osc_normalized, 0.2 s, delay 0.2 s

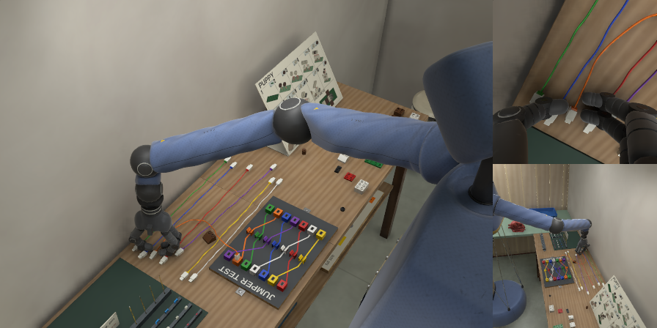R 888 38 3, -1 6 -100, -79 -61 -3, 19, tips 0 -22 159, 15 20 160, -15 20 160. Base. Camera -81 654 1445, 49 -52 -69, -73 -68 -1

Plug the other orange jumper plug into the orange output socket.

[-0.002, 0.002, -0.015, 0.000, 0.000, 0.000, 0.76, 0.000, 0.014, 0.001, 0.000, -0.009, 0.002, 0.000, -0.016, 0.000, 0.000, 0.000, 0.000]
